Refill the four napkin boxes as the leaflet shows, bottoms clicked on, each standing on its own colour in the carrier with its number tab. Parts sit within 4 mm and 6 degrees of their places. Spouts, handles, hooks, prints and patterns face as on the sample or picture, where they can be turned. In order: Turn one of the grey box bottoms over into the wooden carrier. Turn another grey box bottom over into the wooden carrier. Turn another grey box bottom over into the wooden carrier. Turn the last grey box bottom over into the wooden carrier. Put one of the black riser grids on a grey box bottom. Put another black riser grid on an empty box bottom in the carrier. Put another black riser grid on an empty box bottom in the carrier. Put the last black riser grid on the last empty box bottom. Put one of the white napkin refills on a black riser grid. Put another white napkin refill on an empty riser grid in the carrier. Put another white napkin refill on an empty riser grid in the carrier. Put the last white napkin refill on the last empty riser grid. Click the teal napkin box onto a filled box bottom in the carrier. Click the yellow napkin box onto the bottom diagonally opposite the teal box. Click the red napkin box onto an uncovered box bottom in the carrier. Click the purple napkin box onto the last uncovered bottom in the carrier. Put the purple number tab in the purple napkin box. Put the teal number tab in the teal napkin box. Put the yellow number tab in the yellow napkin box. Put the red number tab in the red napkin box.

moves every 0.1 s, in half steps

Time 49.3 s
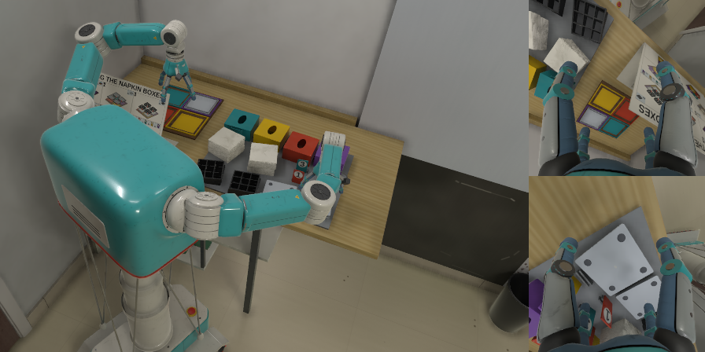C544 R579774522500600500400500507126t500427623i573500623m500573623r428500624e557718453 L445724584500600499450499414126t500573623i573500623m500428624r428500623e376689595

B500500500
R497502503
R495506510
R488508514502498499500 L493498498
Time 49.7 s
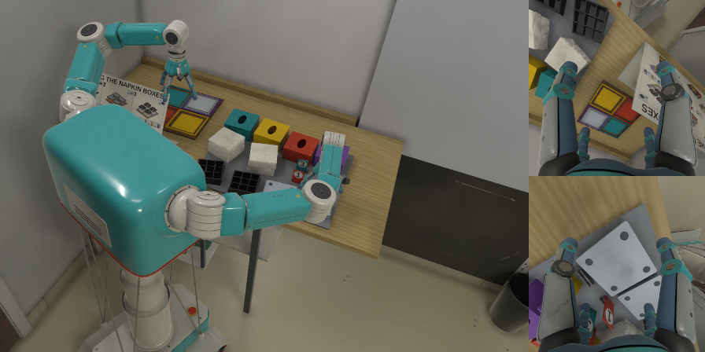C544 R579776524500600500400500506126t500427623i573500623m500573623r428500624e557719455 L446724585500600499450499414126t500573623i573500623m500428624r428500623e377689595

R487512511
R494536502 L499496498
R501554497501500502500 L506498500
R501554497
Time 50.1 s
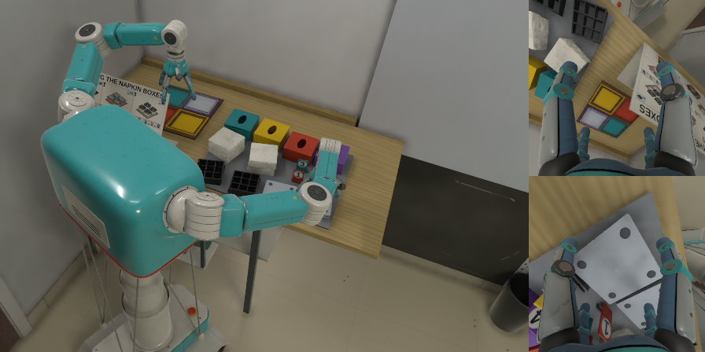C544 R578785524499600501400499506126t500427623i573500623m500573623r428500624e555723456 L445724585500600499450499414126t500573623i573500623m500428624r428500623e376689595

R497544499
R497528499
R499514498
R499504498
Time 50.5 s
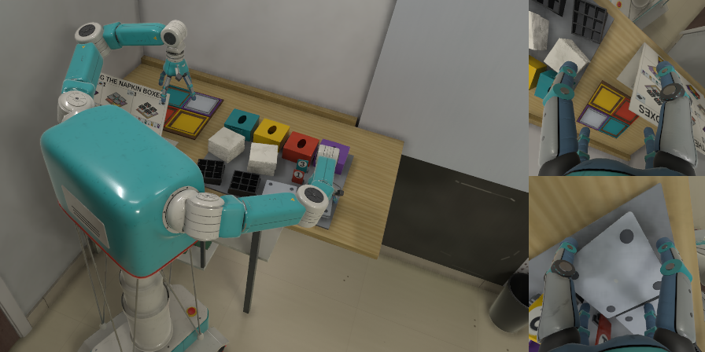C544 R577791524499600501400499506126t500427623i573500623m500573623r428500624e553726457 L445724584500600499450499414126t500573623i573500623m500428624r428500623e376689595

hold
hold
hold
hold
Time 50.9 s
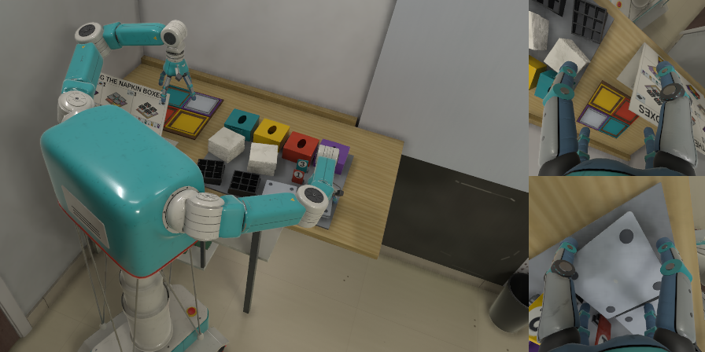C544 R577791524500600501400499506126t500427623i573500623m500573623r428500624e553726457 L445724584500600499450499414126t500573623i573500623m500428624r428500623e376689595

Rt500505500i495500500m500495500r505500500
hold
Ri495500500m500496500
Rt500503499i496500499m500496499r503500499
